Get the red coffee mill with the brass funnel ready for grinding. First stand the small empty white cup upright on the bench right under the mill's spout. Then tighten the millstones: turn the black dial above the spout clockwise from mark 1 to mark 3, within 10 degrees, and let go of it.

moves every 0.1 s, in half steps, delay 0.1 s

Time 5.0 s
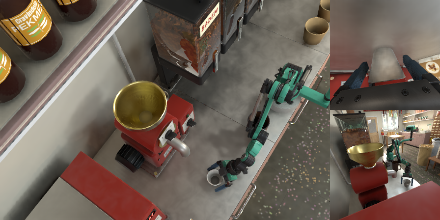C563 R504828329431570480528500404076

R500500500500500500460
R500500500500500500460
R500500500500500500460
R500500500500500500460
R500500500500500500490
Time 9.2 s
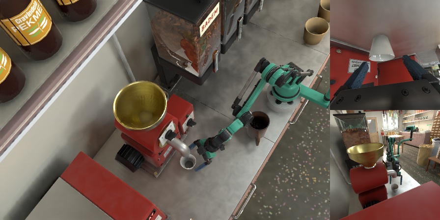C563 R486813345426563476539511409076

R534450484522516532460
R527456483522516532460
R522456486524516528500
R517454489525518525460
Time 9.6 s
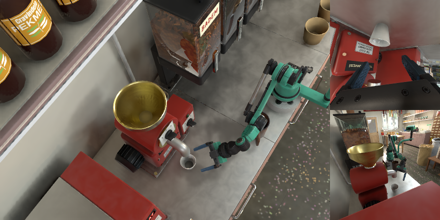C563 R493803342412548494524532408050

R510450490528518523500
R506448490530518522500
R501446493531520520500
R497442495532522517500
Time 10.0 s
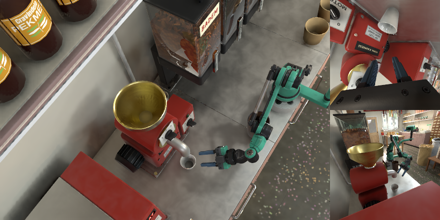C563 R494793340407533514505553415032

R494442497531522515500
R492440498532522512500
R487440500533522510500
R481440503533522510500
